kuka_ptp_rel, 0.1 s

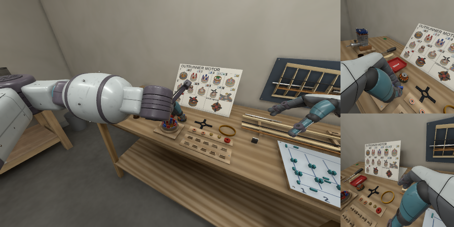R joints -25 123 58 104 129 -30 26, 773 -146 175, -18 65 -74, 97 25 -1, 119, tips 21 -14 152, 30 130 154, 6 130 155. L joints 127 64 -90 139 39 -91 147, 687 222 128, 56 -36 -75, -52 -85 2, 0, tips 21 -48 153, 25 -68 155, 9 -55 79. Torso joints 290. Base. Head 29 32. Camera 253 43 435, 74 40 -54, 48 -88 0

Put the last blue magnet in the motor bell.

R: PTP_REL {A1 -0.50, A2 0.07, A3 -0.03, A4 -0.11, A5 0.04, A6 0.23, A7 -0.26}
L: PTP_REL {A1 -1.40, A2 1.38, A3 -0.16, A4 -0.08, A5 -1.33, A6 -0.12, A7 1.06}
L: GRIP(0.6)
SET_torso({t1 3.4})
